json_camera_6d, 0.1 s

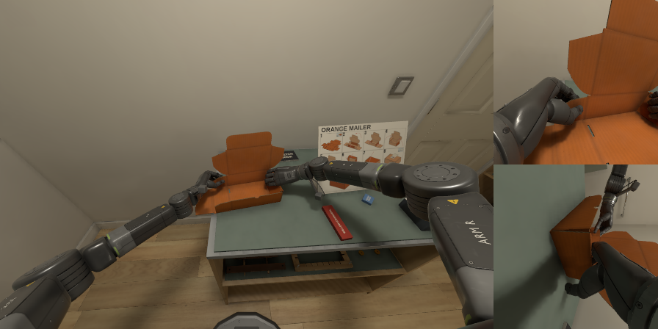R 136 74 770, -21 12 97, -95 20 -23, 56, tips 15 16 125, 21 91 126, 4 84 125, -13 78 122, -28 80 109. L -114 75 752, 67 16 72, 26 86 -43, 0, tips 19 -44 122, 22 -56 126, 4 -51 125, -12 -46 122, -27 -47 108. Base. Head 0 38. Camera 1397, 0 -76 -65
{"right": {"position": [0.136, 0.074, 0.770], "rotation": [0.218, 0.973, -0.073, -0.952, 0.196, -0.235], "gripper": 0.056, "thumb": [0.015, 0.016, 0.125], "index": [0.021, 0.091, 0.126], "middle": [0.004, 0.084, 0.125], "ring": [-0.013, 0.078, 0.122], "little": [-0.028, 0.080, 0.109]}, "left": {"position": [-0.114, 0.075, 0.752], "rotation": [0.690, -0.479, -0.542, 0.261, 0.864, -0.430], "gripper": 0.000, "thumb": [0.019, -0.044, 0.122], "index": [0.022, -0.056, 0.126], "middle": [0.004, -0.051, 0.125], "ring": [-0.012, -0.046, 0.122], "little": [-0.027, -0.047, 0.108]}, "base": [0.000, 0.000, 0.000], "head": [-0.002, 0.664]}

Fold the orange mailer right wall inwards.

{"right": {"position": [0.136, 0.074, 0.770], "rotation": [0.218, 0.973, -0.073, -0.952, 0.196, -0.235], "gripper": 0.053, "thumb": [0.015, 0.016, 0.125], "index": [0.021, 0.087, 0.126], "middle": [0.004, 0.081, 0.125], "ring": [-0.013, 0.079, 0.122], "little": [-0.028, 0.080, 0.109]}, "left": {"position": [-0.114, 0.079, 0.754], "rotation": [0.692, -0.480, -0.539, 0.259, 0.862, -0.435], "gripper": 0.000, "thumb": [0.014, -0.070, 0.108], "index": [0.018, -0.028, 0.112], "middle": [0.004, -0.044, 0.121], "ring": [-0.011, -0.043, 0.120], "little": [-0.027, -0.047, 0.108]}, "base": [0.000, 0.000, 0.000], "head": [-0.003, 0.663]}
